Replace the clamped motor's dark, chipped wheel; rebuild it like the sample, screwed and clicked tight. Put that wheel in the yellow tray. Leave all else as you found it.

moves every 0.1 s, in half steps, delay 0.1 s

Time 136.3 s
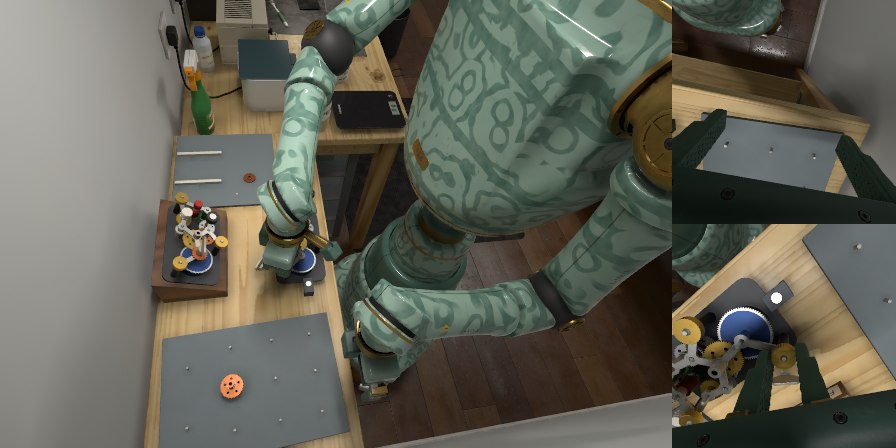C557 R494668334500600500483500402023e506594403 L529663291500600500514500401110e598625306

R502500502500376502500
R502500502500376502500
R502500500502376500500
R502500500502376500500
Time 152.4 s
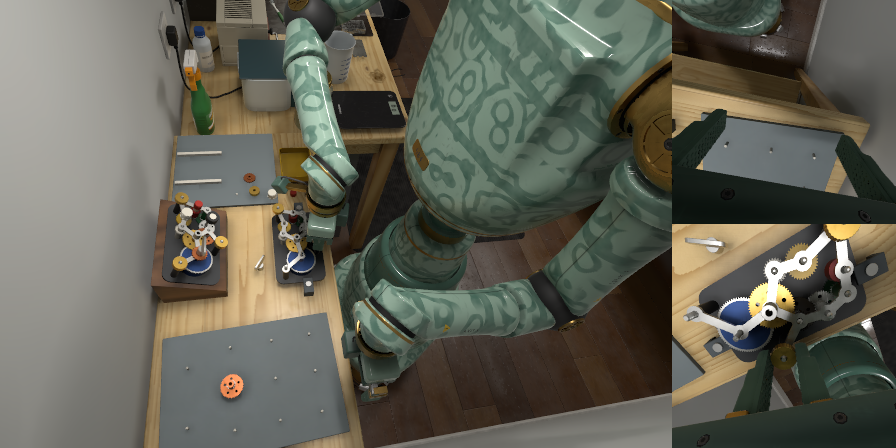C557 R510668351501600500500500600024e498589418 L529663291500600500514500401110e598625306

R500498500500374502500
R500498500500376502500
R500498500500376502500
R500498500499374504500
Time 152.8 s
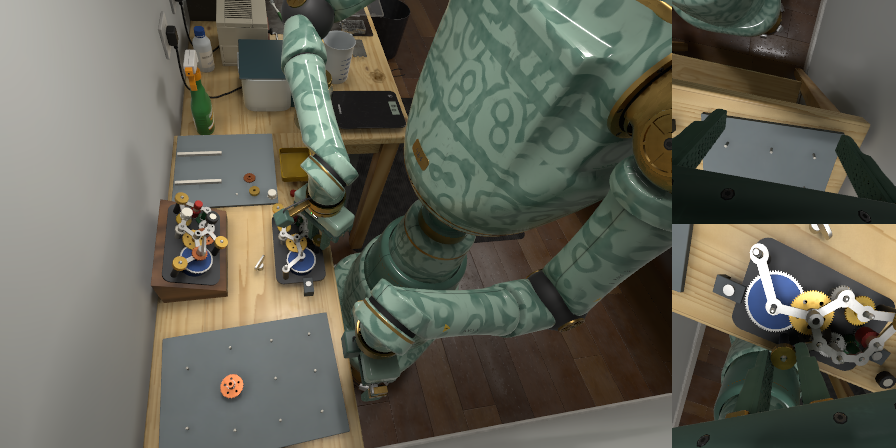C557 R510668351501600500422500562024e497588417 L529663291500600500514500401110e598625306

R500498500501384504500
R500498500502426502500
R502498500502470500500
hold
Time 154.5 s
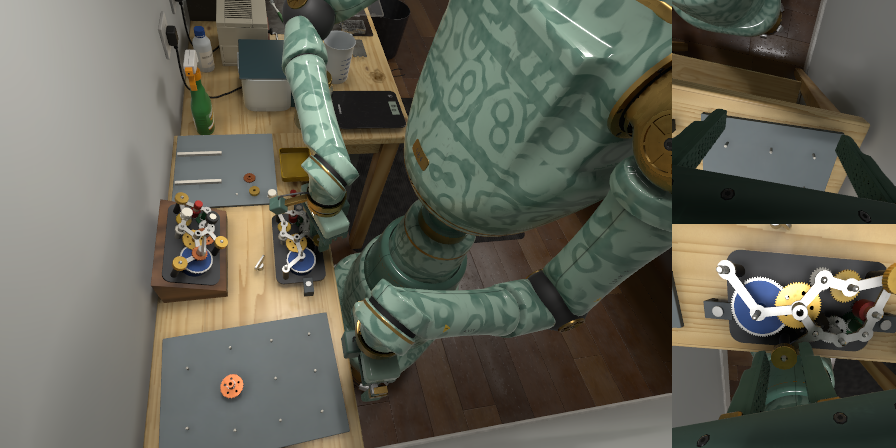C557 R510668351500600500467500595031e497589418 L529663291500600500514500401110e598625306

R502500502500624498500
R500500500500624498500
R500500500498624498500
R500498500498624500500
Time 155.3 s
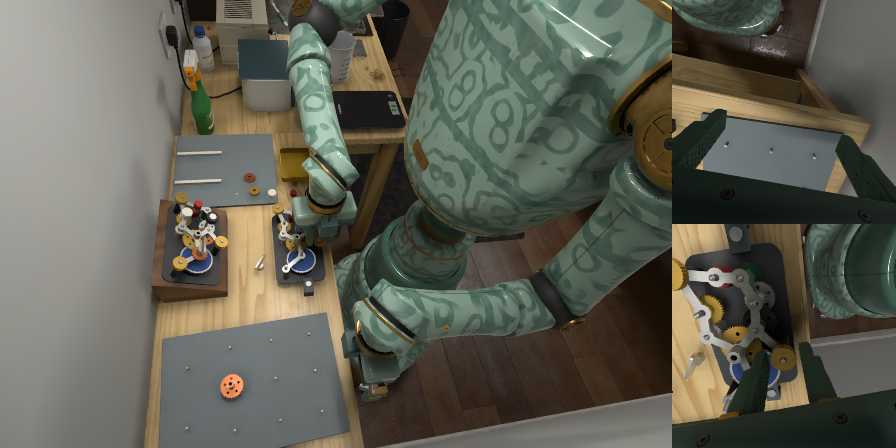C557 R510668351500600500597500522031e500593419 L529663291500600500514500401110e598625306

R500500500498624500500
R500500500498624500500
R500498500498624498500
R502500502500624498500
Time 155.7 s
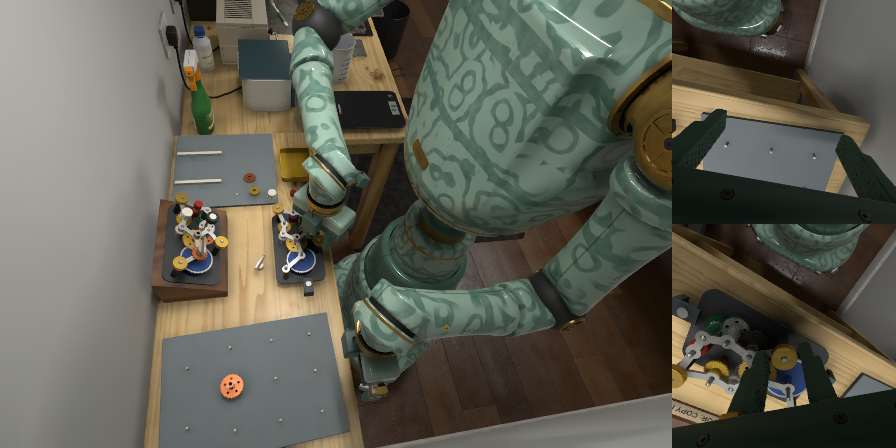C557 R510669351500600500571500430031e501595420 L529663291500600500514500401110e598625306

R500500502500626498500e506506501
R500500500498618500500
R500498500498576500500
R500500500500522500482
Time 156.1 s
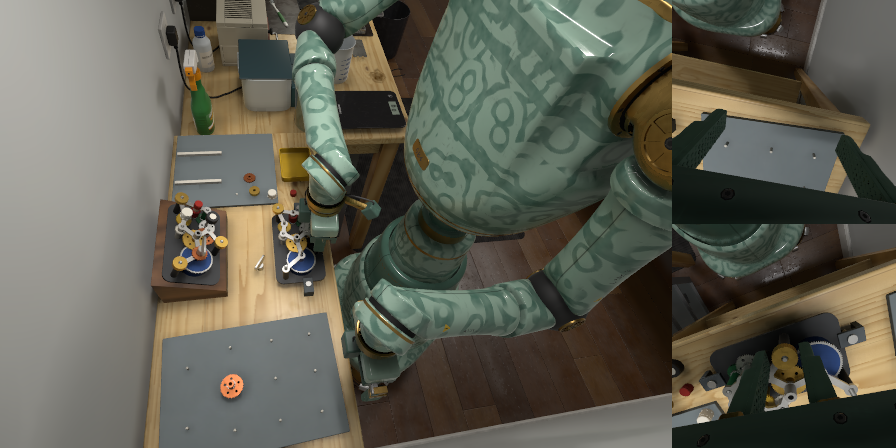C557 R510669351500600500494500400031e503597421 L529663291500600500514500401110e598625306

R500500500500456500500
R500500502502406502500
R500500502502380502500
R502500502502374502500
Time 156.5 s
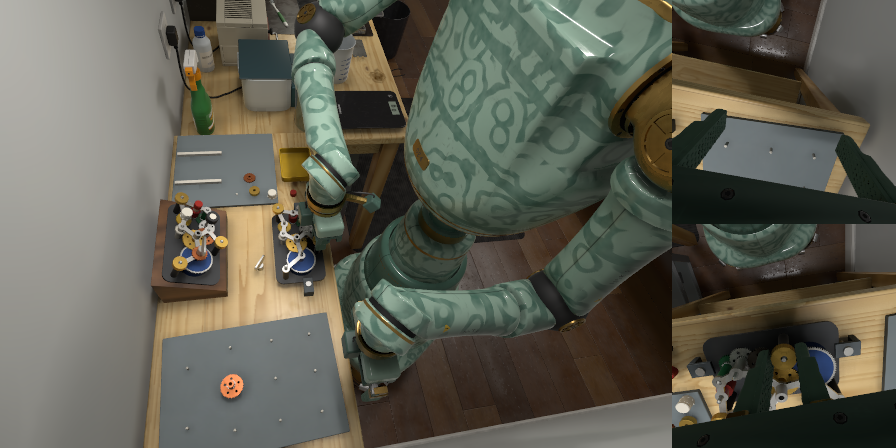C557 R510668351500600500522500402023e502596421 L529663291500600500514500401110e598625306

R502500502502374500500
R502500502502374500500
R502500502502376502500
R502500502502376502500
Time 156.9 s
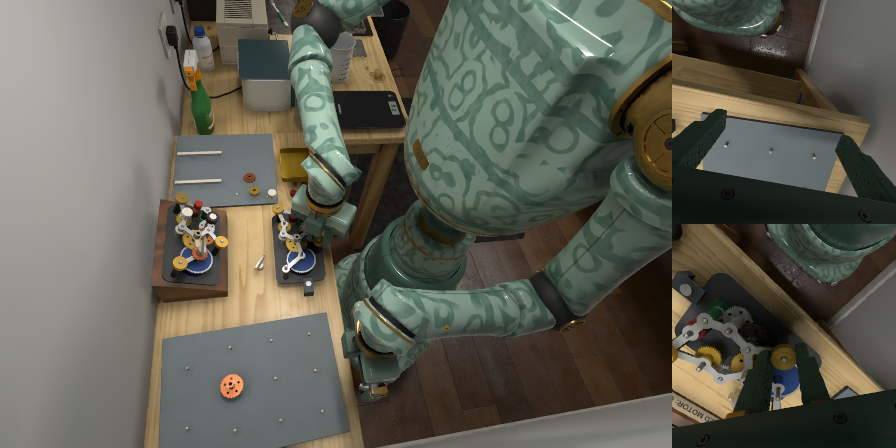C557 R510668351501600499594499467023e501594420 L529663291500600500514500401110e598625306

R502500502502374502500
R502500502502374502500
R502500502501376504500
R502500502501376504500
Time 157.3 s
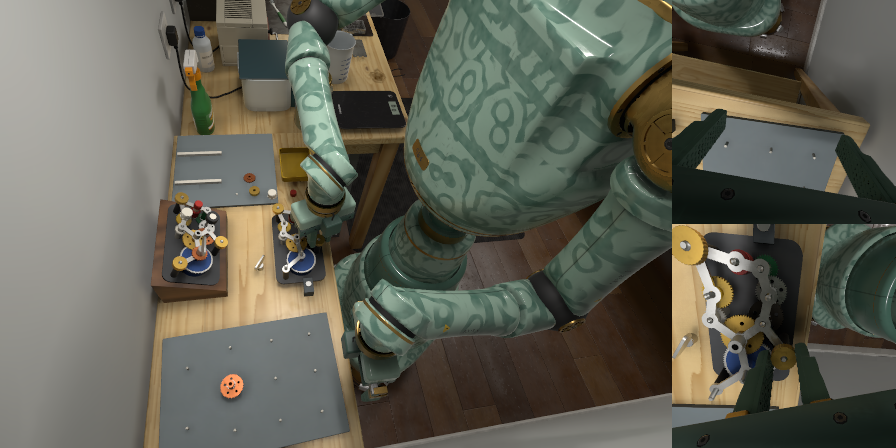C557 R510668351501600500590499544023e499592419 L529663291500600500514500401110e598625305

R502500500502374502500
R502500500500374502500
R502500500500376502500
R502500500502376502500
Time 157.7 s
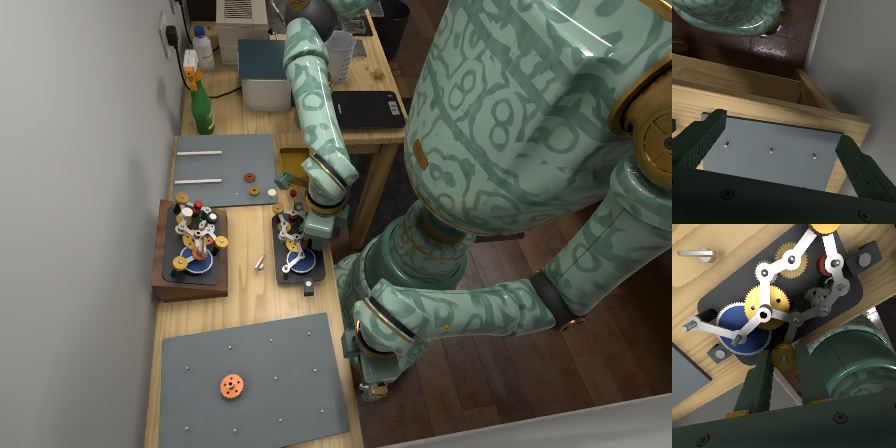C557 R510668351500600500522500598023e498590418 L529663291500600500514500401110e598625306

R502500500502376502500
R502500500502374502500
R502500500502374500500
R502500500502376500500
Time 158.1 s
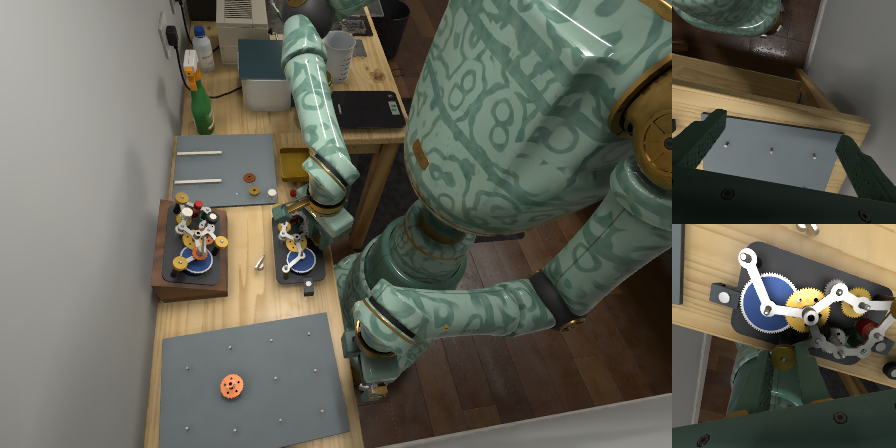C557 R509668351500600500429500570023e497588417 L529663291500600500514500401110e598625306

R502500500502376502500
R502500500500384502500
R502500500500424502500
hold
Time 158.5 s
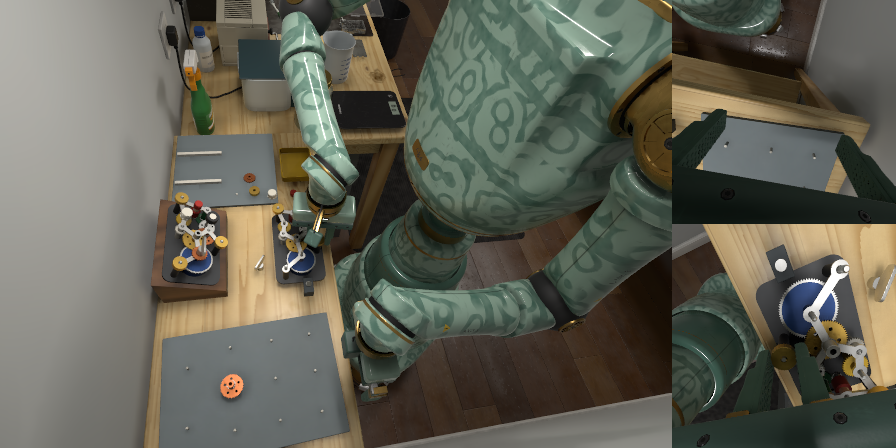C557 R509668351500600500400500494023e496586416 L529663291500600500514500401110e598625306

hold
R502500500500500500500
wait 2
R502500500500502500510
R502500500500512500508
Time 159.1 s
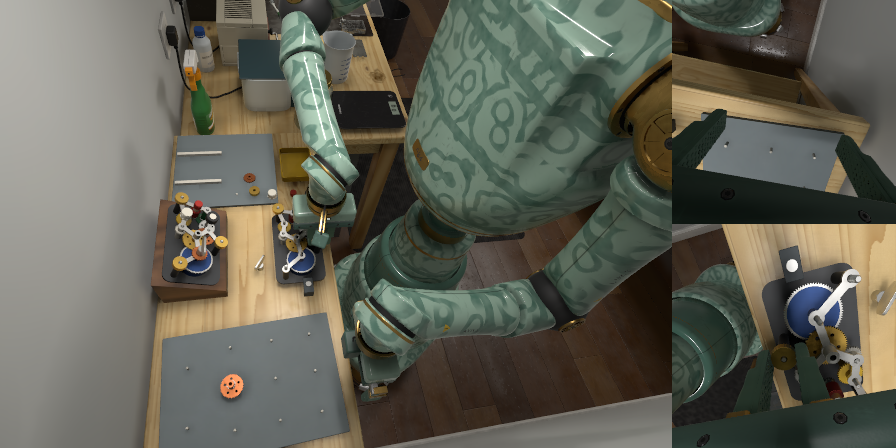C557 R509668351500600500401500488023e496586416 L529663291500600500514500401110e598625306

R500498500500552500500
R498498500500596500500
R500500500500618500500
R500500500498624498500
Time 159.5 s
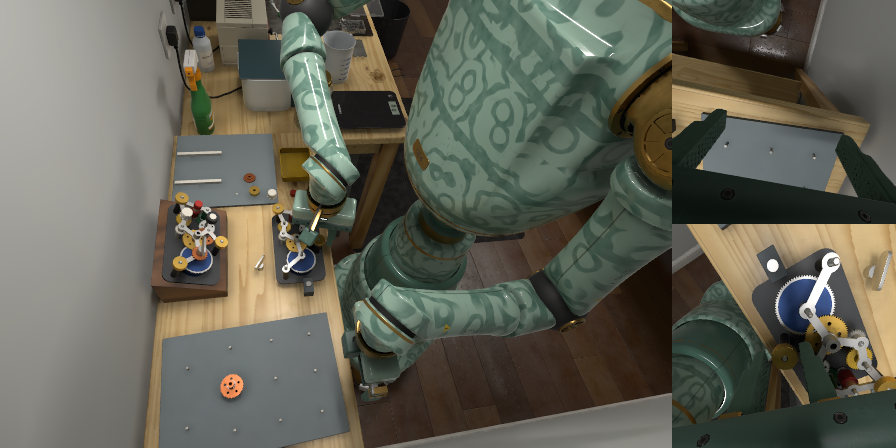C557 R510668351500600500403500523031e496586416 L529663291500600500514500401110e598625306

R500498500498624498500
R500498502500624500500
R500500500500624500500
R500500500498624500500
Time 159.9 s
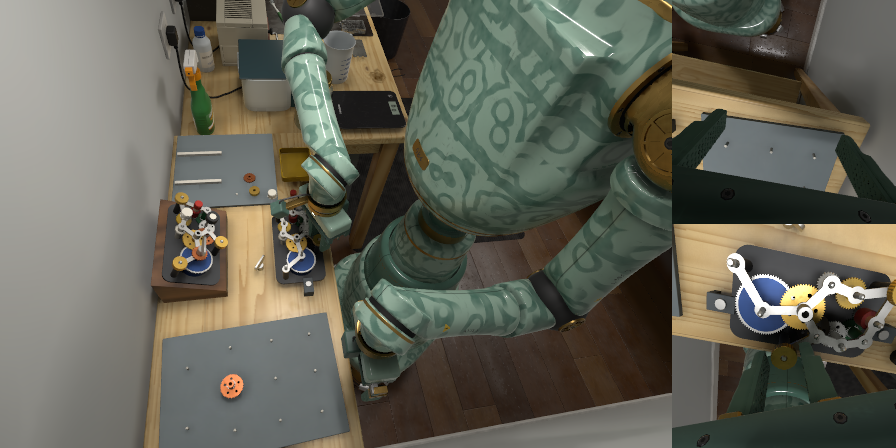C557 R510668351500600500457500590031e497588417 L529663291500600500514500401110e598625306

R500500502498624498500
R500500502500624498500
R500500500500624498500
R502498498500624498500
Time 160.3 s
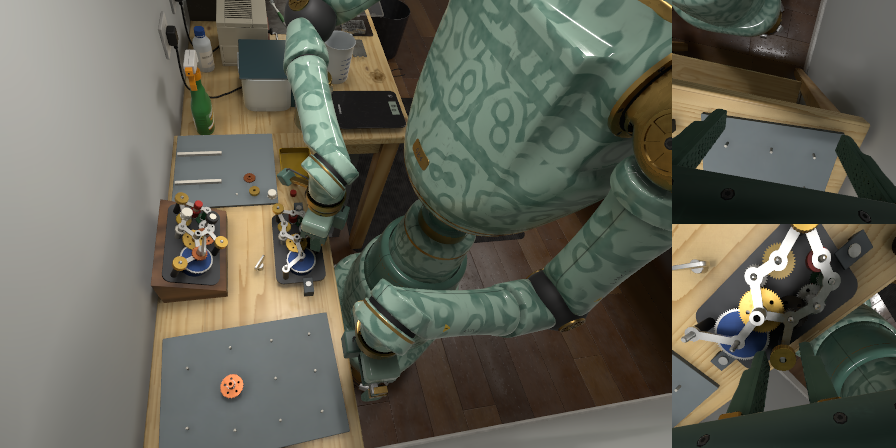C557 R509668351500600500543500590031e498590418 L529663291500600500514500401110e598625306

R502498500498624500500
R502500500498624500500
R500500502498626498500
R498500500500624498500
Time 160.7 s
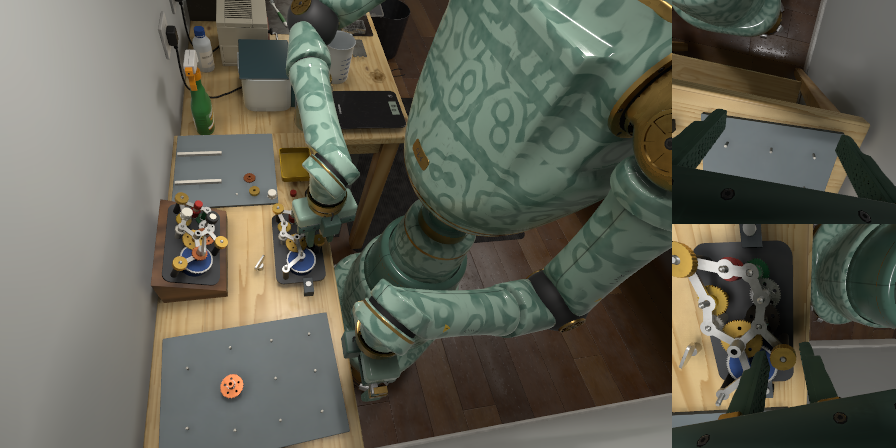C557 R510668351500600500594500533031e499592419 L529663291500600500514500401110e598625306

R500500500500624498500
R502500500500624500500
R500498500498626500500
R502498500498624498500
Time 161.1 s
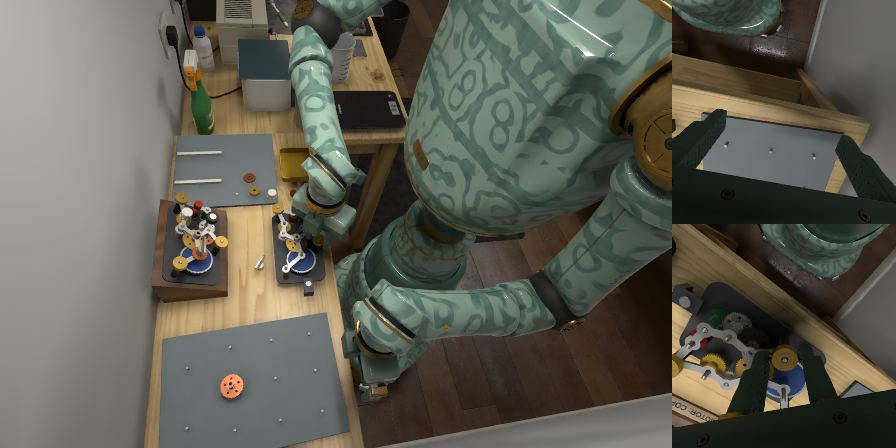C557 R510668351500600500578500438031e501595420 L529663291500600500514500401110e598625306

R500500502498624498500
R500500500498616500500
R500500500500576500500
R500498500500524500482
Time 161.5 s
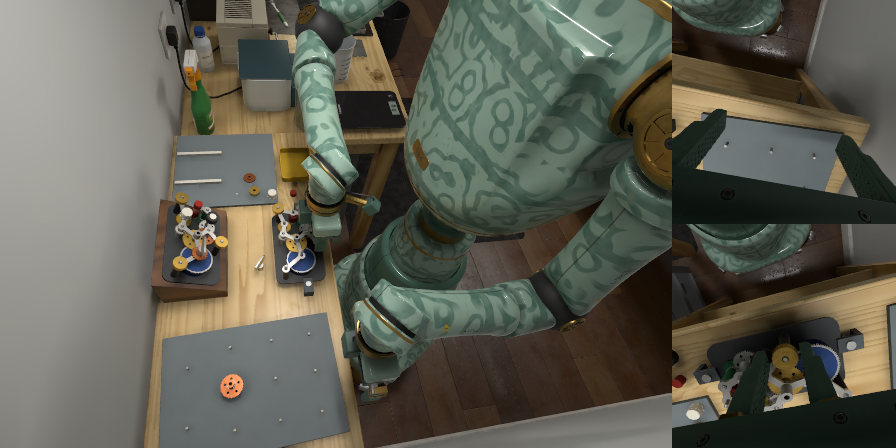C557 R510668351500600500503500400031e503597421 L529663291500600500514500401110e598625306

R500500500500456500500
R502500502502406502500
R502500502502382502500
R502500502502376500500
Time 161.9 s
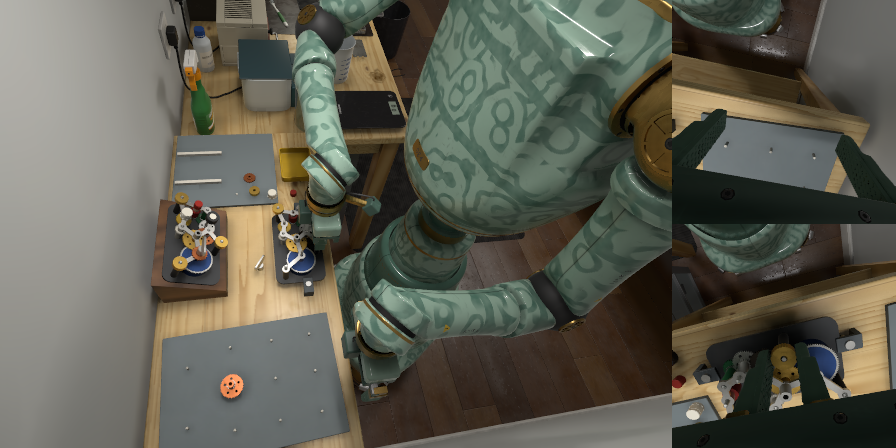C557 R510668351500600500522500402024e503597421 L529663291500600500514500401110e598625306

R502500502502376500500
R502500502502376502500
R502500502502376502500
R502500502502376502500
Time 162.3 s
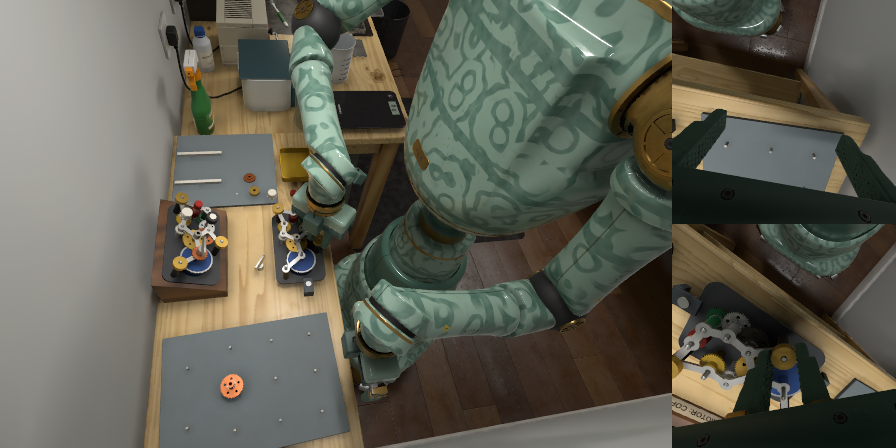C557 R510668351500600499590499456024e501594420 L529663291500600500514500401110e598625305

R502500502502376502500
R502500502502376502500
R502500502501376504500
R502500502501376504500
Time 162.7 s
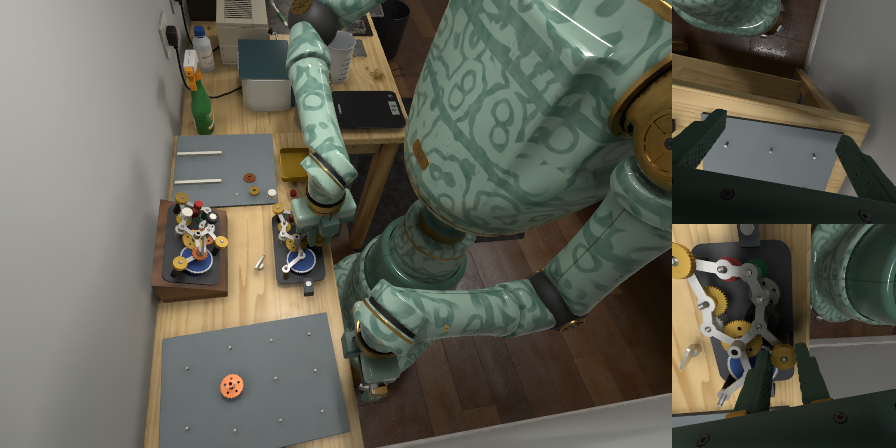C557 R510668351501600499595499531024e499592419 L529663291500600500514500401110e598625306

R502500502501376504500
R502500500502378502500
R502500500502376502500
R502500500500376502500
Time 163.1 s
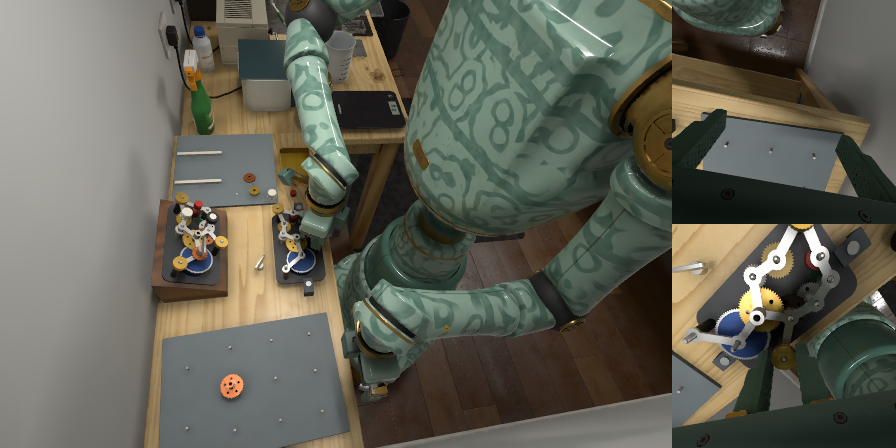C557 R510668351500600500535500594024e498590418 L529663291500600500514500401110e598625305

R502500500500376502500
R502498500502376502500
R502498500502376502500
R502498500502378500500
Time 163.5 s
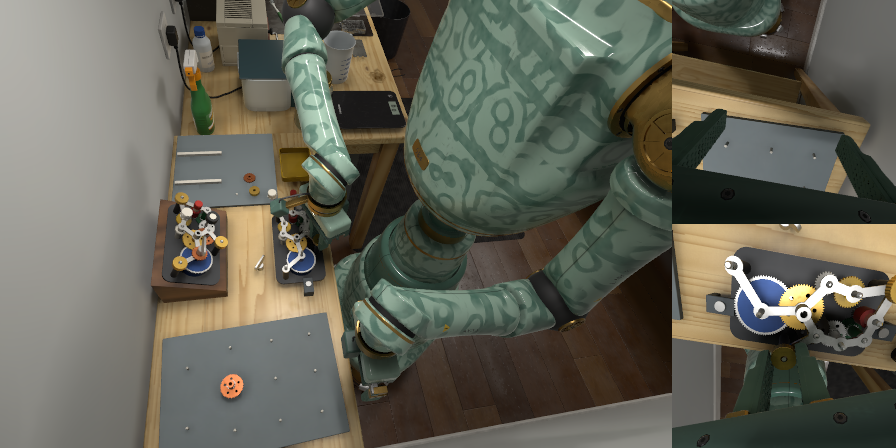C557 R510668351500600500449500586024e497588417 L529663291500600500514500401110e598625306

R502498500502378500500
R500498500500384502500
R500496500500426500500
R500492500500470500500
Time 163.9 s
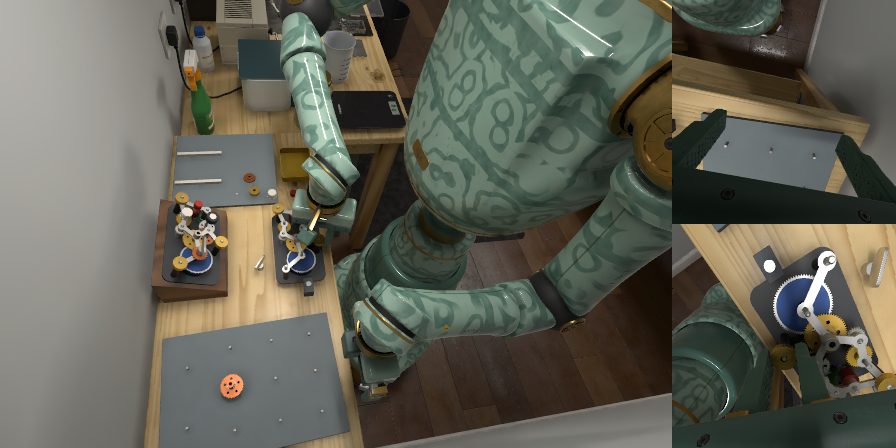C557 R510668351500600500400500506024e496586416 L529663291500600500514500401110e598625306

hold
hold
hold
R502478500
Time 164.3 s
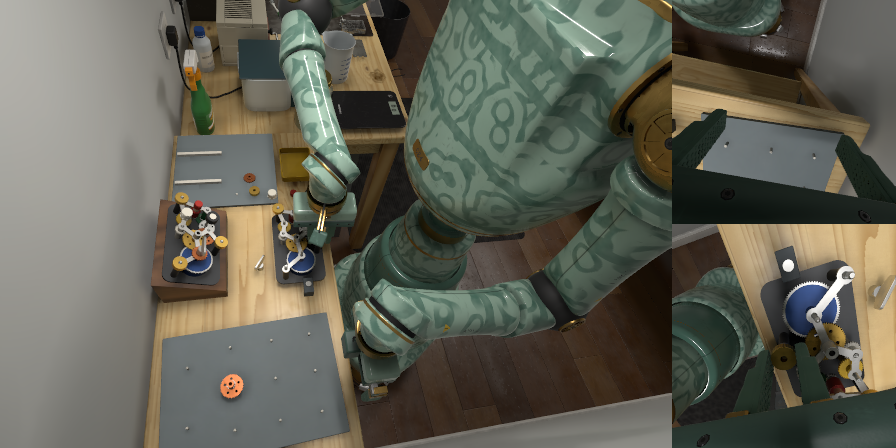C557 R509667351500600500400500493024e496585416 L529663291500600500514500401110e598625306

R499458506500506500500
R479458532500534500500
R458474561500568498500
R446494582500584498500
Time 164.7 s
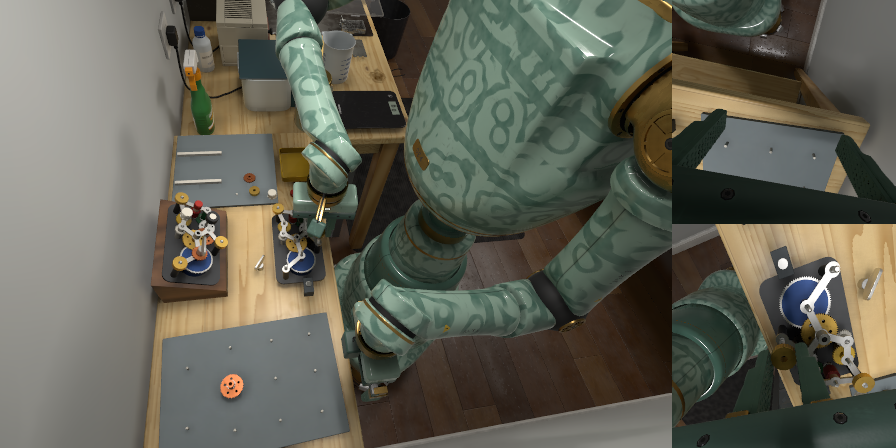C557 R508661353500600500400500503024e493582420 L529663291500600500514500401110e598625306

R441510592500586500500
R440520591500586500500
R440526589500586500500
R440532589500586500500
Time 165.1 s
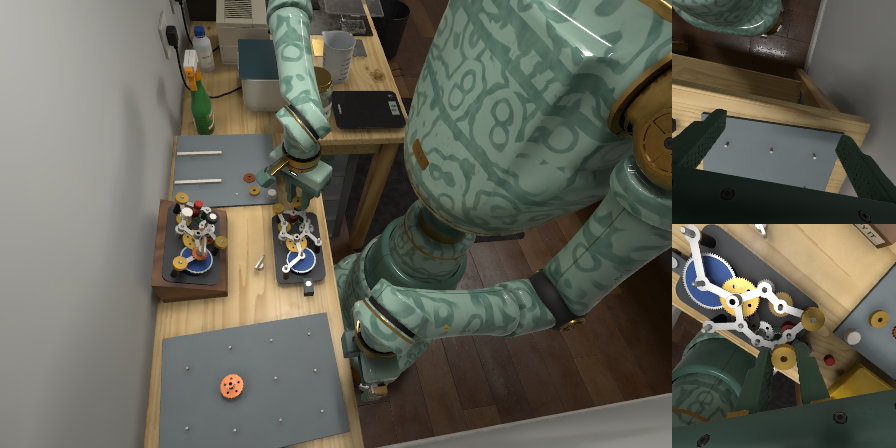C557 R496662371500600500420500560024e491580438 L529663291500600500514500401110e598625306

R442536590500586500500
R445544586500586500500
R448552579500580500500
R461554557500550500500
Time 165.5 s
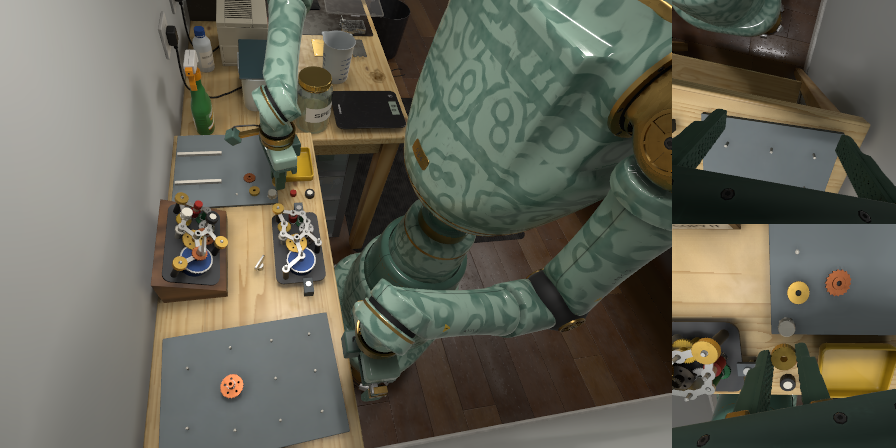C557 R484670390500600500471500596024e495581453 L529663291500600500514500401110e598625306

R476548536500518500500
R491534514
R499522504
R500512500
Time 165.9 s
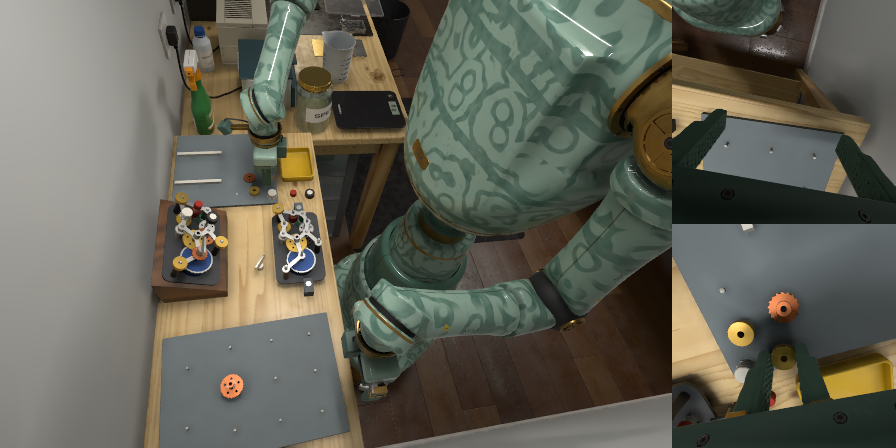C557 R479680398501600500493500600024e498585456 L529663291500600500514500401110e598625306

R500508498
hold
R500504498500500500500
hold
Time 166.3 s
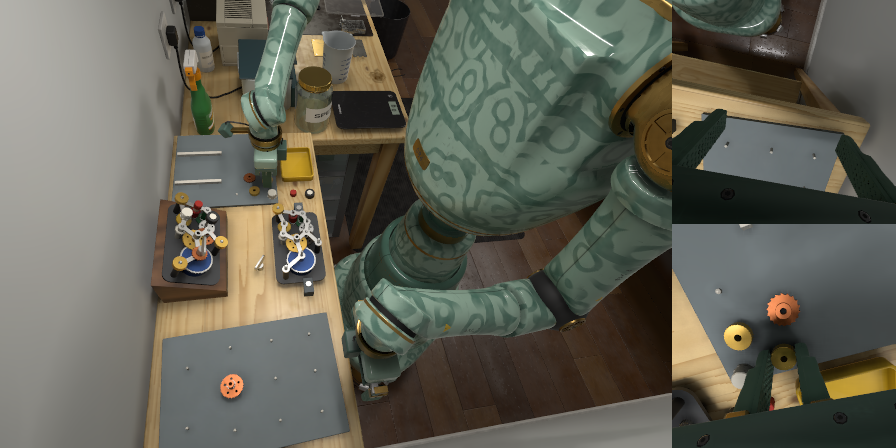C557 R478681399500600500493500600024e498586455 L529663291500600500514500401110e598625306

hold
R500500500
hold
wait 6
R500500500500500500510
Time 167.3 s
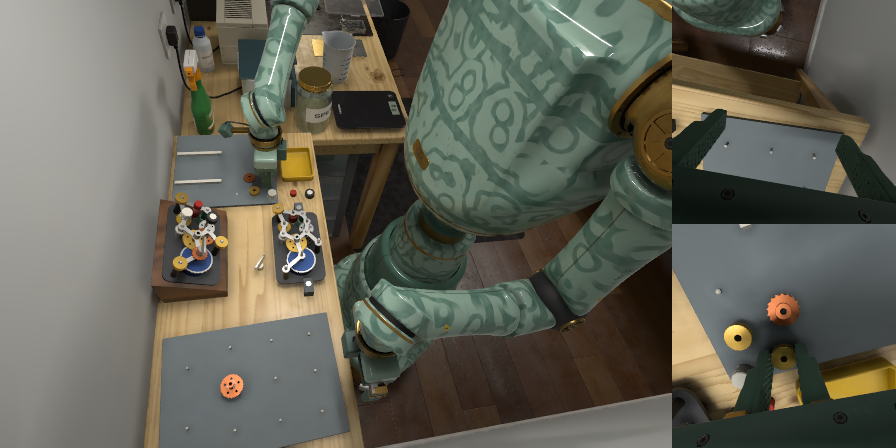C557 R478681399500600500493500600024e498586455 L529663291500600500514500401110e598625306

R500500500500500500508
R502496500
R502488500
R500478498500512500500
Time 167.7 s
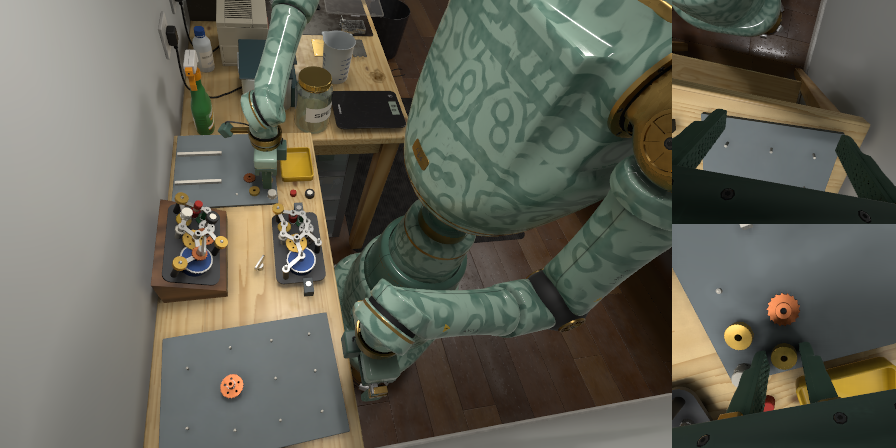C557 R479681399500600500493500600032e498586455 L529663291500600500514500401110e598625306

R501468494500556500500
R503462488500598500500
R506462481498620500500
R510464473498624500500
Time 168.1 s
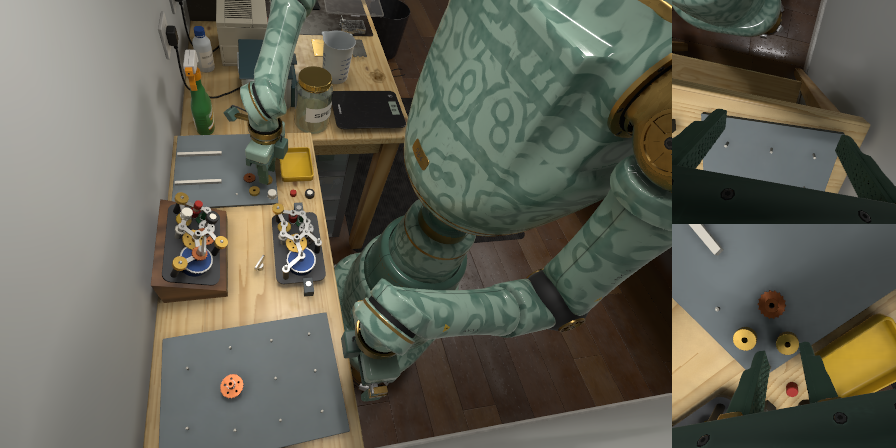C557 R479674397500600500539500592032e498584457 L529663291500600500514500401110e598625306

R511468468498626500500
R512472462498626498500e489494477
R513476460498626498500
R513478458498624498500
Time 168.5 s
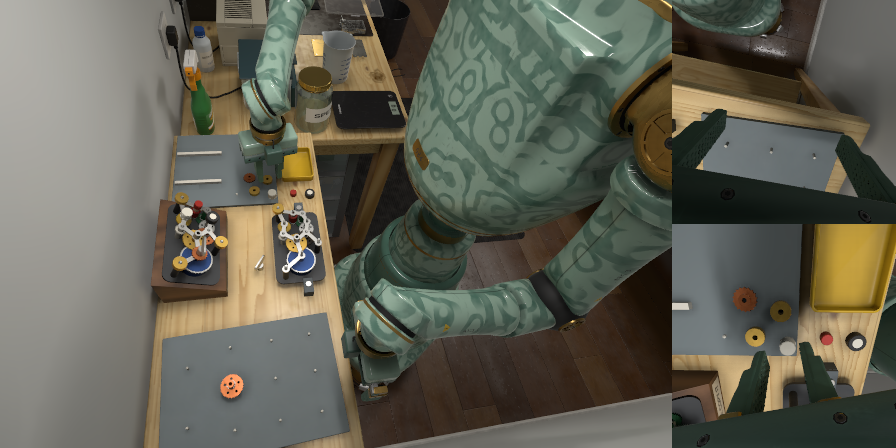C557 R481668390500600500597500526032e496583455 L529663291500600500514500401110e598625306

R515482458498624498500
R515484456498624498500
R515486456500624498500
R514488456500626500500
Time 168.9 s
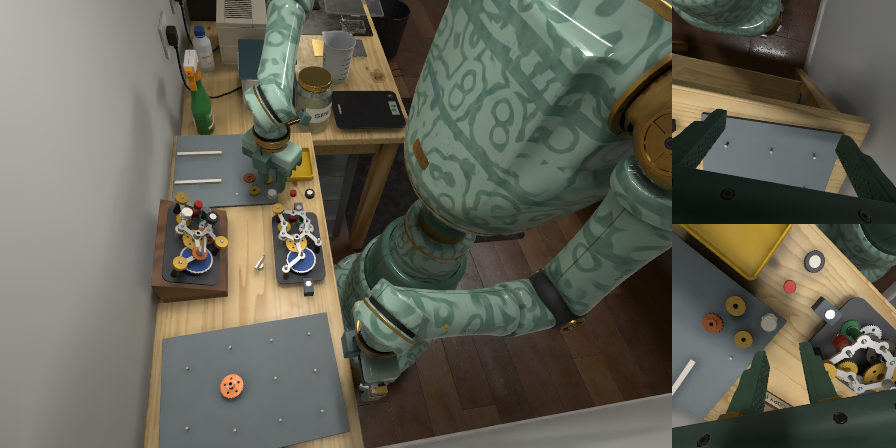C557 R484664381500600500581500441032e495583448 L529663291500600500514500401110e598625306

R514492456498626500500
R515496458498626500500
R513502466498626498500
R509506475498614500500
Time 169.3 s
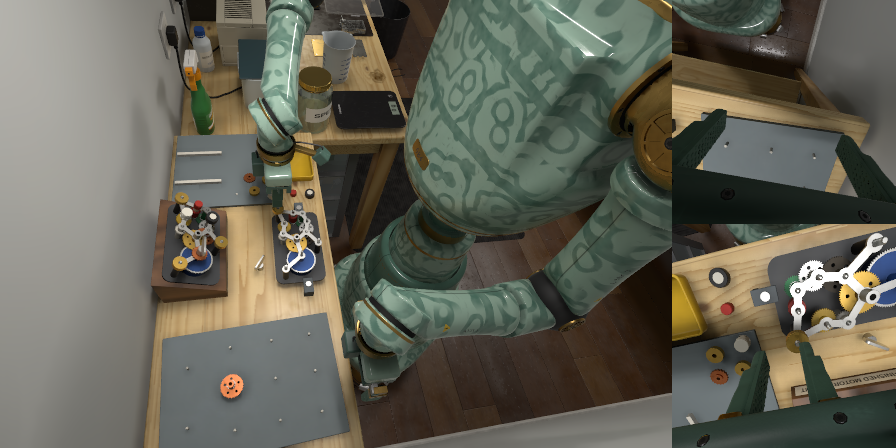C557 R486663373500600500515500401032e494585441 L529663291500600500514500401110e598625306

R503504488498570500500
R501502496
R500500500500504500500
hold
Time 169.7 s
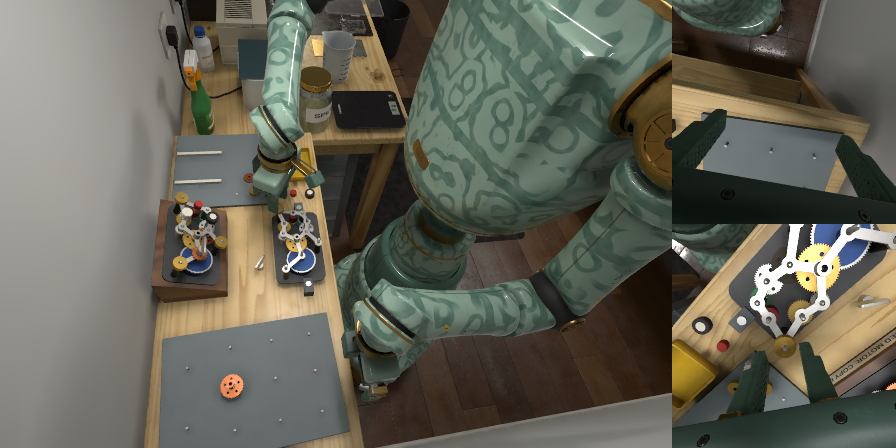C557 R487664369500600500462500407032e495587438 L529663291500600500514500401110e598625306

hold
R502508498
R502516498
R500520498
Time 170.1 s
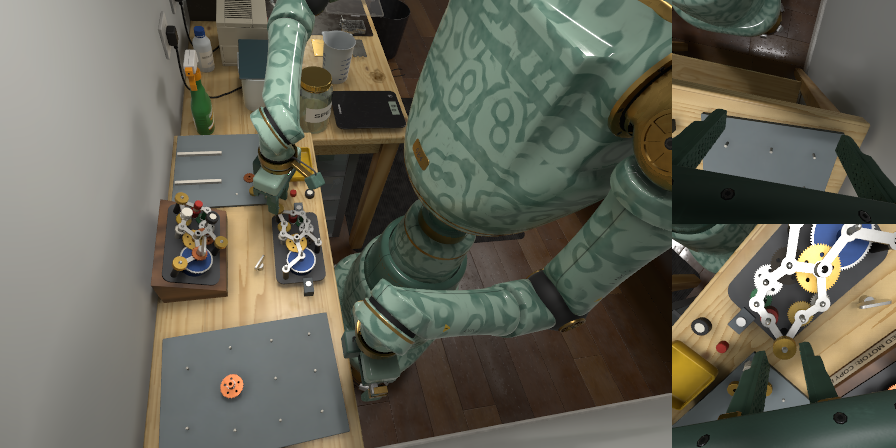C557 R487664369500600500462500407032e495587437 L529663291500600500514500401110e598625306

R500518500
R500514500
R500508500
R500504500
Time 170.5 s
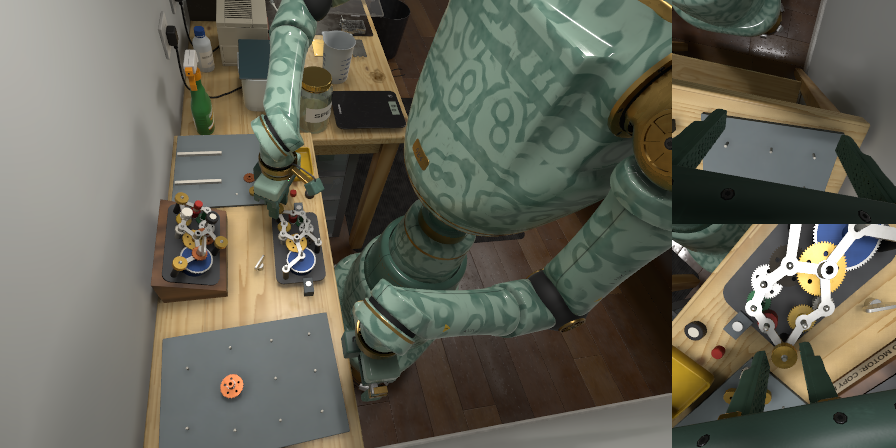C557 R487668369500600500462500407032e496589436 L529663291500600500514500401110e598625306

R502502500498500500482
hold
R500498500500500500500
hold
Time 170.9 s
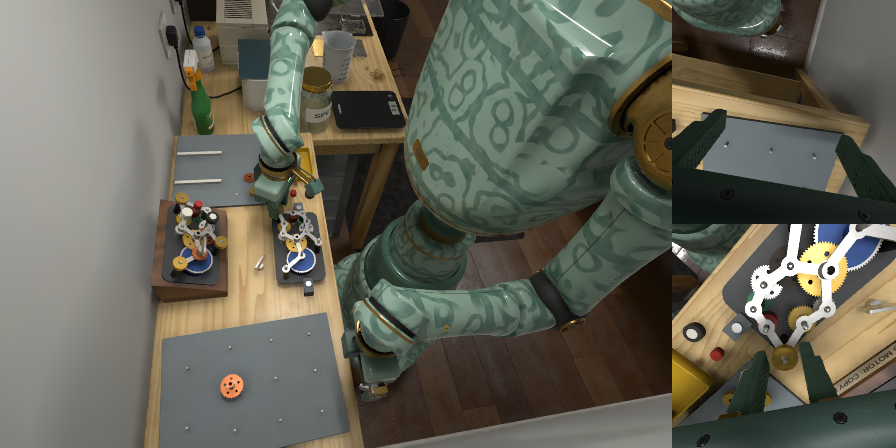C557 R488669369500600499462500407032e497590437 L529663291500600500514500401110e598625305

hold
hold
R500500500500492500500
R500500500500450500500
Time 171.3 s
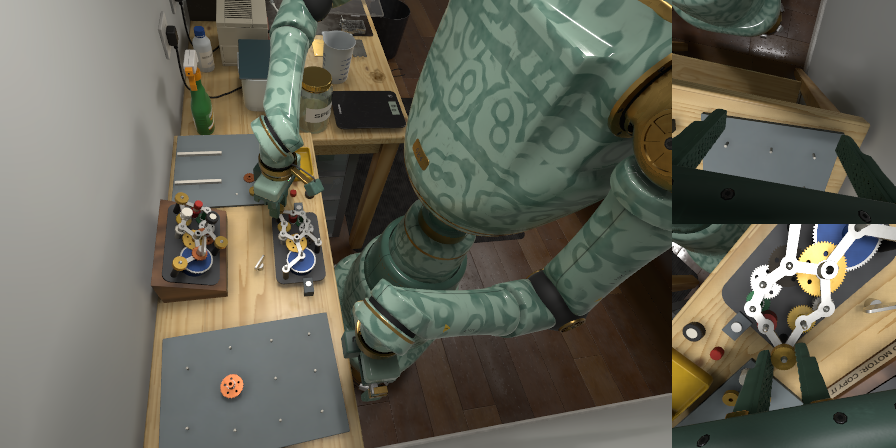C557 R487669369500600500463500407024e497589436 L529663291500600500514500401110e598625306

R500500500502404502500e492488498
R502500500502380502500
R502500500502374502500
R502500500502374500500
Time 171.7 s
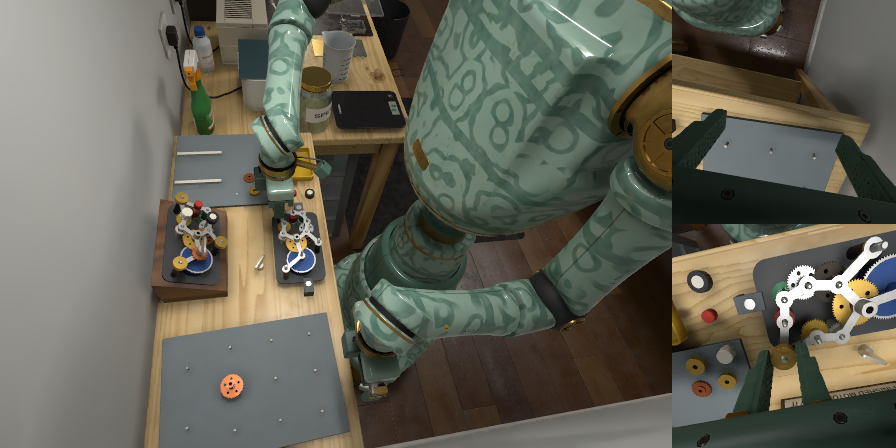C557 R487669369500600499528499404024e495588436 L529663291500600500514500401110e598625306

R500500500502376500500
R500500500502376502500
R500500500502376502500
R500500500502374502500
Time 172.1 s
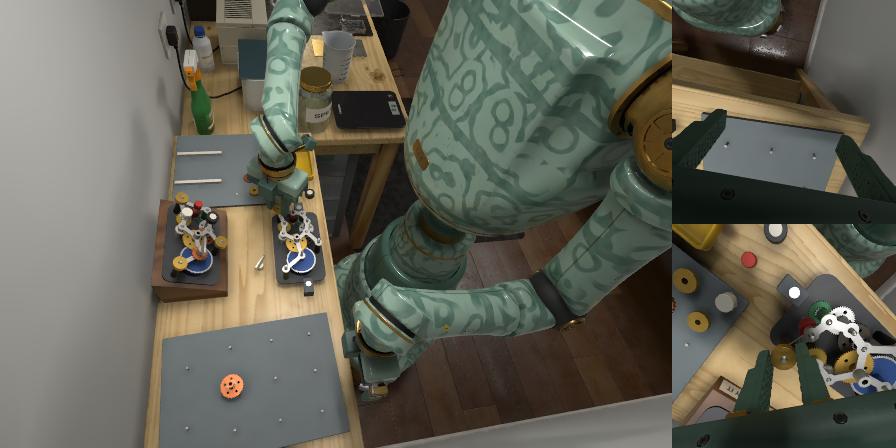C557 R487669369501600499588499452024e495587436 L529663291500600500514500401110e598625306

R500500500502374502500
R500500500501376504500
R500500500501376504500
R500498500501374504500
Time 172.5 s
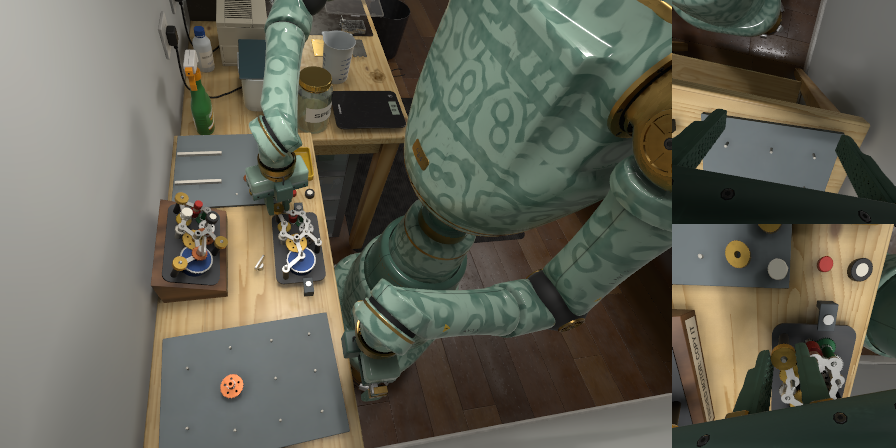C557 R487669369501600500587499549024e494586435 L529663291500600500514500401110e598625306

R500498500500374502500
R500498500500376502500
R500498500500376502500
R500498500500376502500
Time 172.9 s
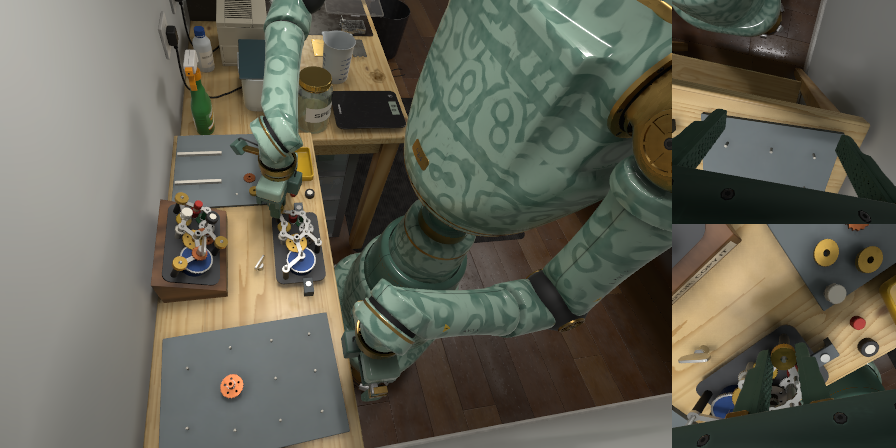C557 R487669369500600500516500599024e494585435 L529663291500600500514500401110e598625306

R500498500500374502500
R500498500500376502500
R500498500502376502500
R500498500502374502500
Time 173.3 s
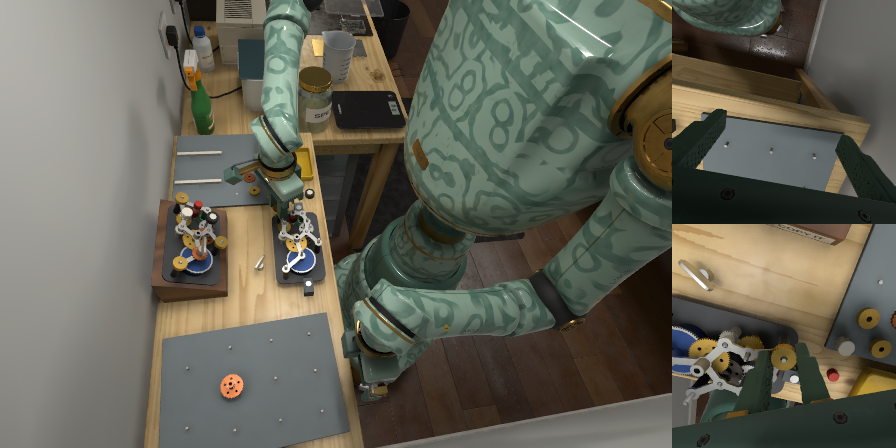C557 R487669369500600500441500581024e493584435 L529663291500600500514500401110e598625306

R500498500502382502500
R500500500502424502500
hold
hold
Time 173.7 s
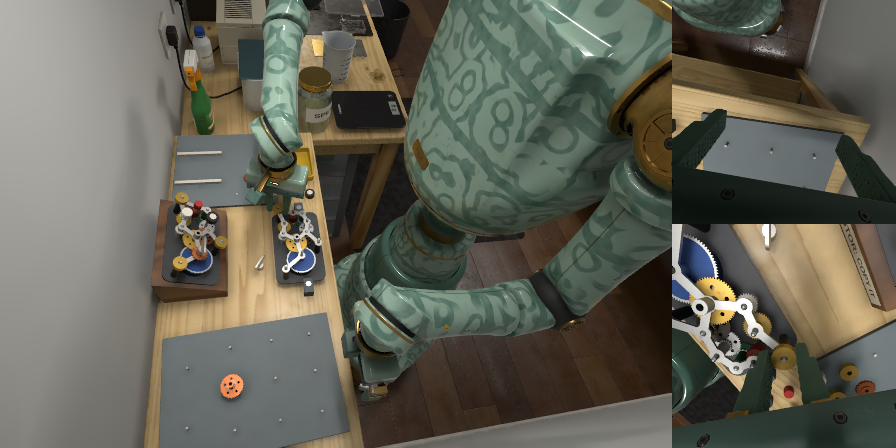C557 R487669369500600500401500516024e493583434 L529663291500600500514500401110e598625306

hold
R500500500500502500510
R500500500500510500507
R500500500500552500500
R500498500500596500500e498496500
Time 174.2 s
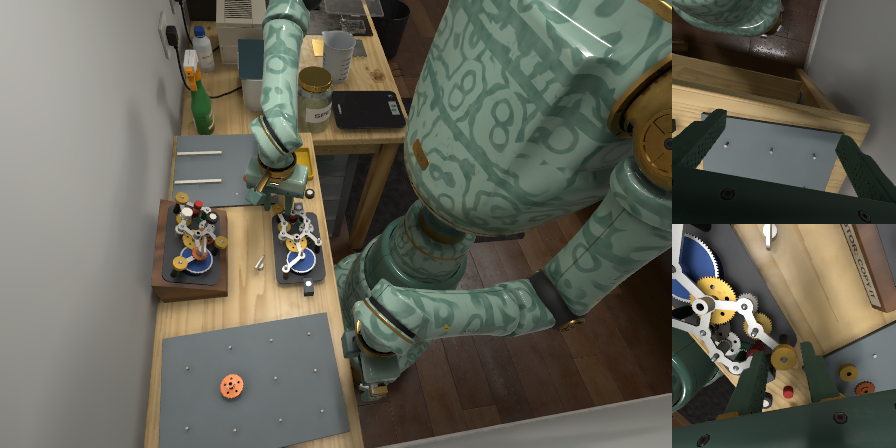C557 R487669369500600500402500518032e493583434 L529663291500600500514500401110e598625306

R502498500500620500500
R502498500500624500500
R500500500498624500500
R500500500498624500500
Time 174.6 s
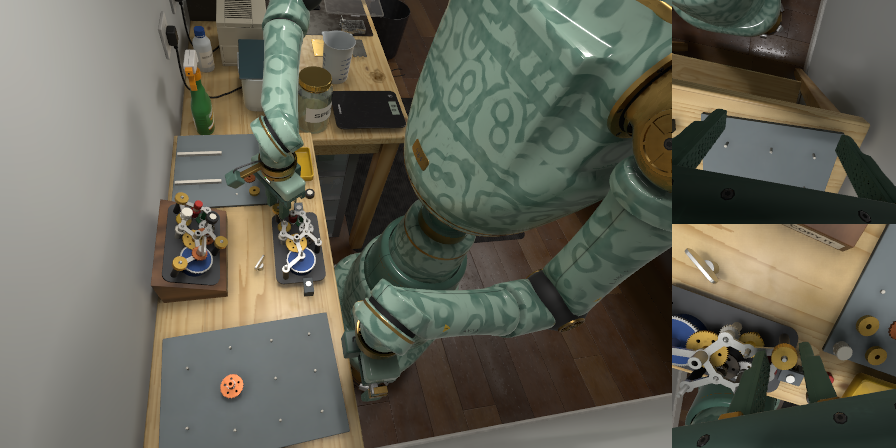C557 R487668369500600500442500582031e493583434 L529663291500600500514500401110e598625306

R502500500498624500500
R502500500500624498500
R500500500500624498500
R500498500500624500500
